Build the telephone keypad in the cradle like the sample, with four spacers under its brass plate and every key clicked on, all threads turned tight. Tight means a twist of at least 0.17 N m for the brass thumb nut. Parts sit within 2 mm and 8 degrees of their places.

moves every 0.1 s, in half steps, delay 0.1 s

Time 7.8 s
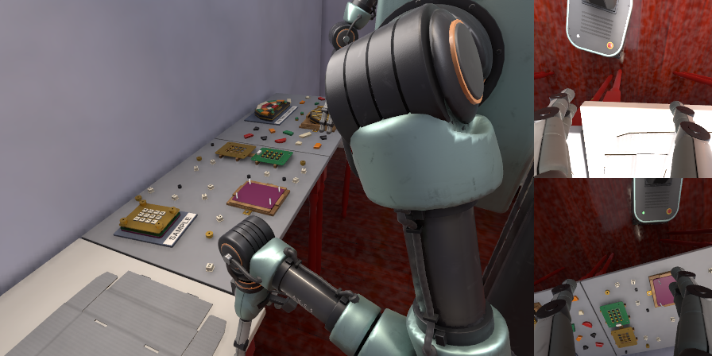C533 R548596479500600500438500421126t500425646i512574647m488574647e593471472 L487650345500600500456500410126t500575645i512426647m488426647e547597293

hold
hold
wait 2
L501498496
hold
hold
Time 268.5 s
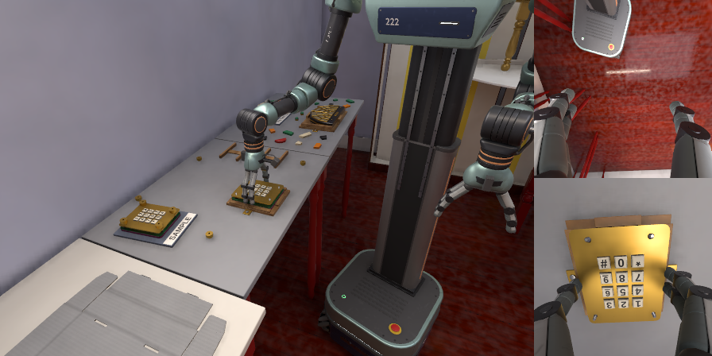C533 R484648468500600499457499410111t500435646i512563647m488563647e540579524 L615629398500600500586500448126t500575645i512426647m488426647e672576454

hold
hold
hold
R502502500500498500500t500506501i500495501m500495501
Rt500499500i500499500m500499500
Rt500499500i500502500m500502500
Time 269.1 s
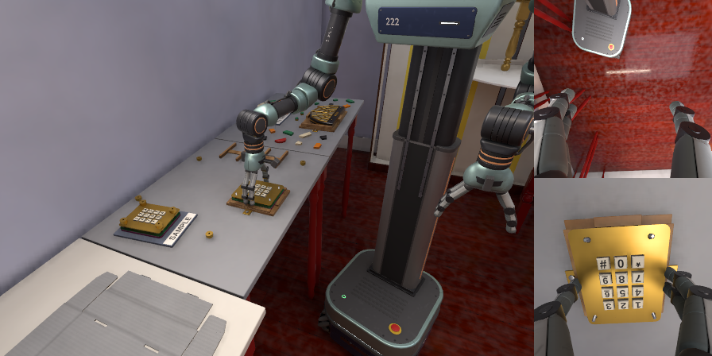C533 R484648468500600499458499409112t500434646i512563647m488563647e540579524 L615629398500600500586500448126t500575645i512426647m488426647e672576454

Rt500498500i500503500m500503500
R502498502500502500500t500497500i500504500m500504500
Rt500496500i500506500m500507500
R502492502t500496500i500506500
R502484500t500497500
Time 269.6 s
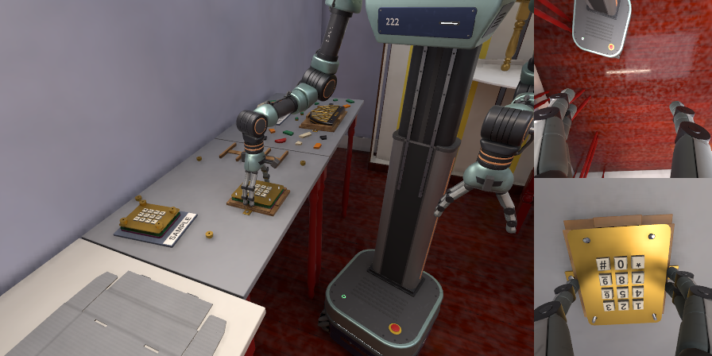C533 R484649468500600500457500410121t500430646i512568647m488568647e540580524 L615629398500600500586500448126t500575645i512426647m488426647e672576454

R502474500
R502466502
R502466502
R502472500
R502480500
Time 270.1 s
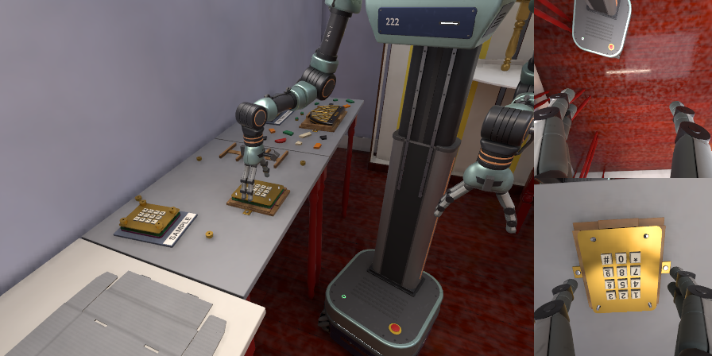C533 R484642468500600499457499410126t500427646i512572647m488572647e539579525 L615629398500600500586500448126t500575645i512426647m488426647e672576454

R502488502
hold
hold
hold
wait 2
R513496515500496502500t500508500i500492500m500492500
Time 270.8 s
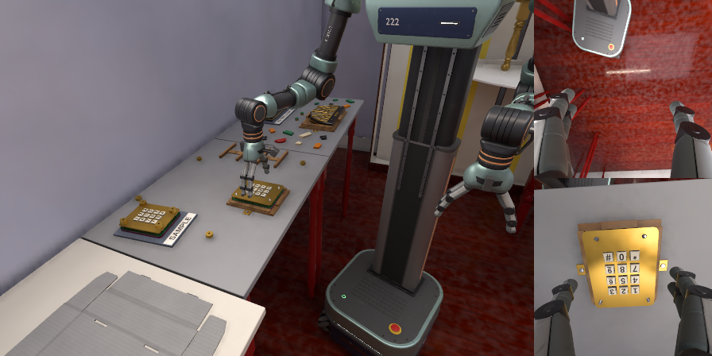C533 R484639468500600500457500410126t500427646i512572647m488572647e539579526 L615629398500600500586500448126t500575645i512426647m488426647e672576454

R527496533500494502500t500512500i500488500m500488500
R548496560500490500500t500511500m500489500
R566496582498486500500t500509499i500490499m500489499
R573498594500482500500t500506500i500489500m500489500
R578500600500482500500t500505500i500489500m500489500
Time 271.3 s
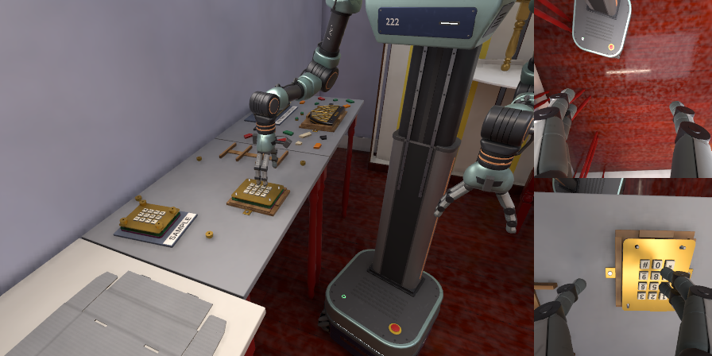C533 R496639483499600499466499406100t500440646i512558647m488557647e545577542 L615629398500600500586500448126t500575645i512426647m488426647e672576454

R577500595500482500500t500506500i500488500m500488500
R578500598500482498500t500507500i500488500m500488500
R575502595500482498500t500508500i500488500m500488500
R572506590500482500500t500508500i500488500m500488500
R563512576500486500500t500509500i500488500m500489500
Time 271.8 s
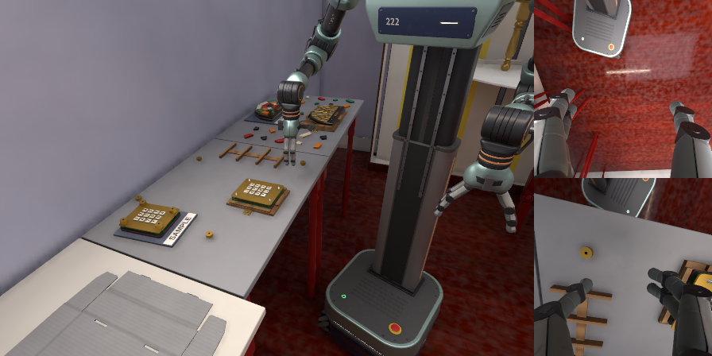C533 R516639510499600499483499401074t500449646i512541647m488540647e551557574 L615629398500600500586500448126t500575645i512426647m488426647e672576453

R551518563500488498500t500509500i500495500m500495500
R532520540t500509500i500495500m500495500
R516520520500496500500t500511500
R506516508t500501500
R503510503t500505499i500494499m500494499
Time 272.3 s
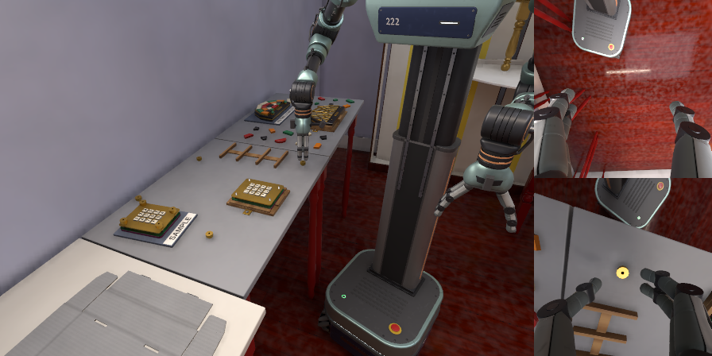C533 R526645522500600499491499400051t500463646i512531647m488531647e555545584 L616629398500600500586500448126t500575645i512426647m488426647e672576453

Rt500505500i500499500m500499500
Rt500507499i500497499m500497499
Rt500503500i500502500m500502500
Rt500501500
hold
hold
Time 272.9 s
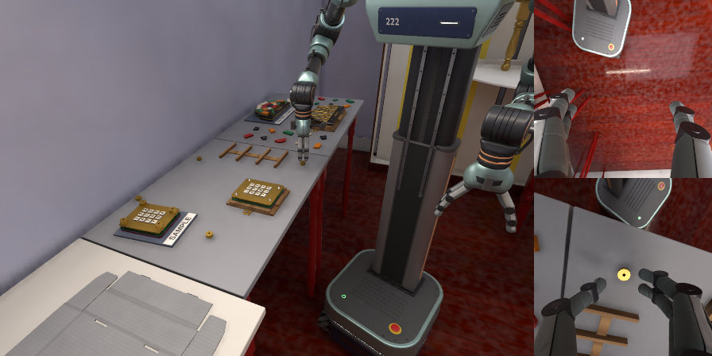C533 R527645522500600499491499400045t500468645i512530646m488530646e556546584 L615629398500600500586500448126t500575645i512426647m488426647e672576454

hold
hold
R498500498
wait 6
R502506498t500505500i500496500m500496500
R502516498
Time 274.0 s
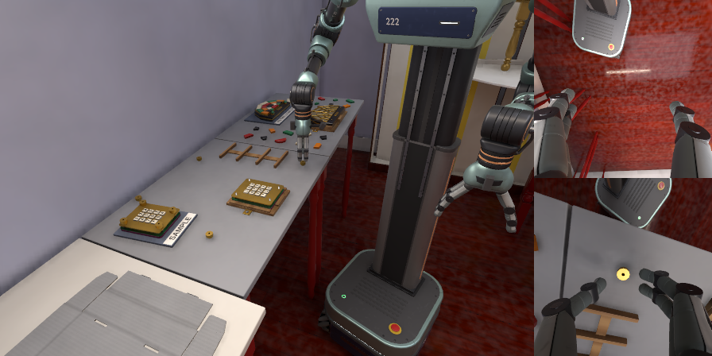C533 R526646522500600499491499400045t500468645i512530646m488530646e557547583 L615629398500600500586500448126t500575645i512426647m488426647e672576454

R502524500t500505500i500496500m500496500
R502528500t500505500i500496500m500496500
R500524498t500505500i500496500m500496500
R500516498t500505500i500496500m500496500
R500508500t500505500i500496500m500496500
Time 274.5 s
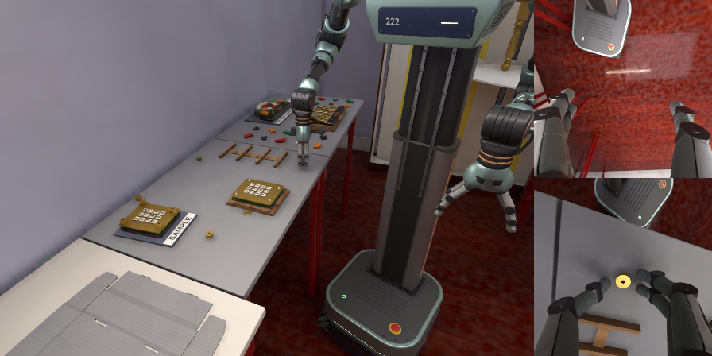C533 R526652522500600499491499400032t500475645i512525646m488524646e561552580 L616629398500600500586500448126t500575645i512426647m488426647e672576454

Rt500505500i500496500m500496500
Rt500505500i500496500m500496500
Rt500505500i500496500m500496500
Rt500505500i500496500m500496500
Rt500505500i500496500m500496500
